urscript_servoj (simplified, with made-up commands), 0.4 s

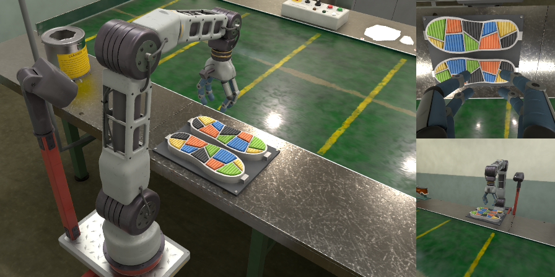R joints -2 3 104 0 78 -88, 731 16 149, -9 0 -100, -1 100 0, 51, tips 19 -34 146, 18 33 147, -18 32 147, -18 -32 147. Torso joints 204. Camera -170 -614 879, 63 46 -62, 60 -80 2
servoj([-0.0383, 0.0519, 1.8121, 0.0003, 1.3652, -1.5389])
rq_move(151)
set_thumb([0.019, -0.034, 0.146])
set_index([0.018, 0.033, 0.147])
set_middle([-0.018, 0.032, 0.147])
set_ring([-0.018, -0.032, 0.147])
set_torso([0.204])

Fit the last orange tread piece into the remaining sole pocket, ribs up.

servoj([0.0336, 0.1436, 1.5711, -0.0149, 1.7605, -1.6108])
rq_move(88)
set_thumb([0.019, -0.051, 0.147])
set_index([0.018, 0.050, 0.147])
set_middle([-0.018, 0.050, 0.147])
set_ring([-0.018, -0.051, 0.147])
